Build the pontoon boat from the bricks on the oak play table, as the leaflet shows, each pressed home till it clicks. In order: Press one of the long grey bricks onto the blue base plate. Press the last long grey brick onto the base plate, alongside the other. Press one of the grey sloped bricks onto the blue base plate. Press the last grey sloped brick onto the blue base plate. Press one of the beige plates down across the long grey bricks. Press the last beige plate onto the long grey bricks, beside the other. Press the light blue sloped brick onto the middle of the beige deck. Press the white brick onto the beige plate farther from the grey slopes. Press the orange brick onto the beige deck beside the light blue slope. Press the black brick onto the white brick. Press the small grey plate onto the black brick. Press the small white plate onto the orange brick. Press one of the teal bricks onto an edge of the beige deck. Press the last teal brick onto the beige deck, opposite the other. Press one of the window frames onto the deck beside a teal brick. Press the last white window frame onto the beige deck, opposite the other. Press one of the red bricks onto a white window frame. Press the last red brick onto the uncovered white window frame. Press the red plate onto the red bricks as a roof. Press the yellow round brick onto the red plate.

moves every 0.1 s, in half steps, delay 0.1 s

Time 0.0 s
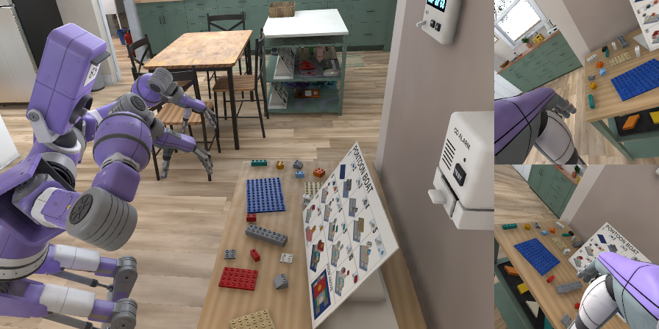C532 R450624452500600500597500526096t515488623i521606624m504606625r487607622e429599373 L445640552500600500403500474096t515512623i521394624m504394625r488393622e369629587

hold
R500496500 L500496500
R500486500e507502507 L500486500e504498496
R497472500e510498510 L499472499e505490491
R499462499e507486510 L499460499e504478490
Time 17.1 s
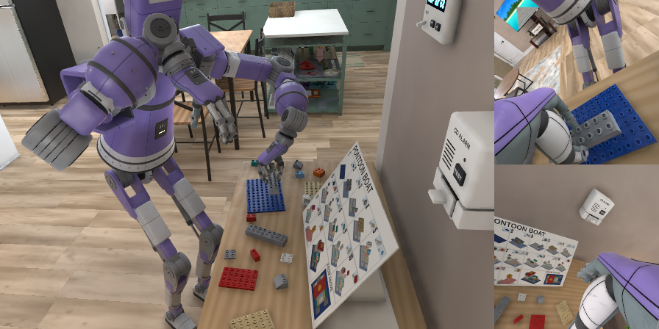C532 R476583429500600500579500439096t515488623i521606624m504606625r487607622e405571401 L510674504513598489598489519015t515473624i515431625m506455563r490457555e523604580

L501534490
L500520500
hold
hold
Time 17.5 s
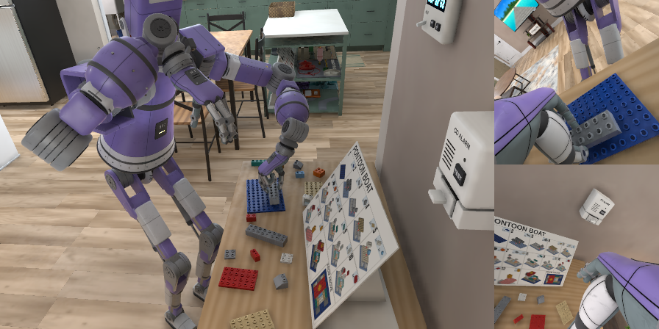C532 R476583429500600500579500439096t515488623i521606624m504606625r487607622e405571401 L510679502514598489598488518015t515473624i515431625m506455563r490457555e523607578

hold
L501502501500500503500
L501506501500498503500
L503508500
L500506500
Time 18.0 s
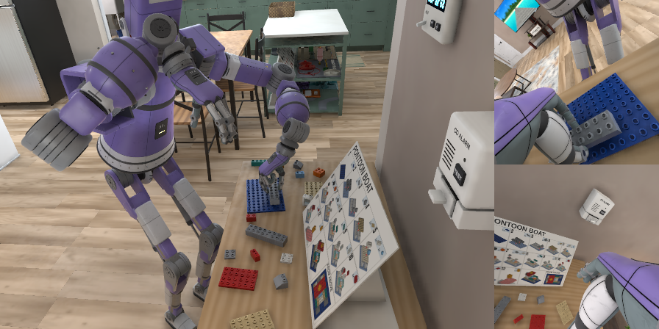C532 R476583429500600500579500439096t515488623i521606624m504606625r487607622e405571401 L511679503513598489598489519015t515473624i515431625m506455563r490457555e523607578

L500506500
L500508500
L500510500
L499510501
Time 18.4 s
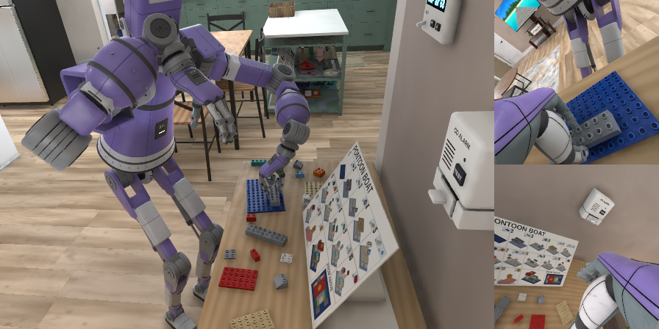C532 R476583429500600500579500439096t515488623i521606624m504606625r487607622e405571401 L511681502513599489598489519015t515473624i515431625m506455563r490457555e523608578

L499510501
L499512501
hold
L501510501
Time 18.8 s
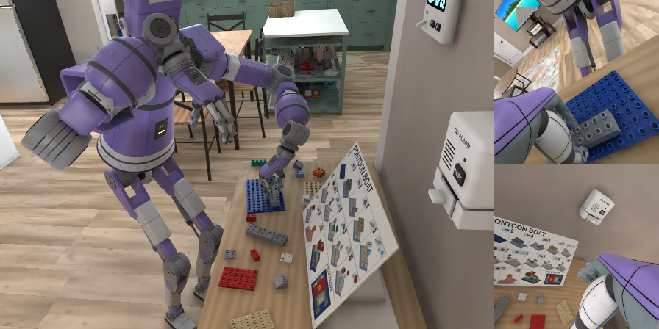C532 R475583429500600500579500439096t515488623i521606624m504606625r487607622e405571401 L510682502513598488598489519015t514474624i515432625m506455563r490457555e522608578

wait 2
L501504501
L501500501t501490498i501508498
L501500501t500497500i500503500
L501500501t500501500i500499500
Lt500501500i500499500
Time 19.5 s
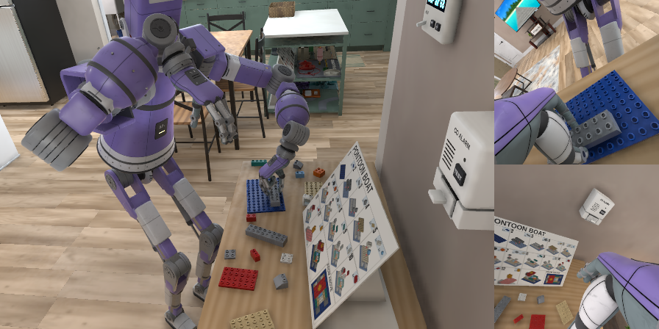C532 R475583429500600500579500439096t515488623i521606624m504606625r487607622e405571401 L511681503513599489598489519018t514476624i515430625m506455563r490457555e522608578

Lt500502500i500499500
Lt500502500i500498500
Lt500504500i500496500
hold
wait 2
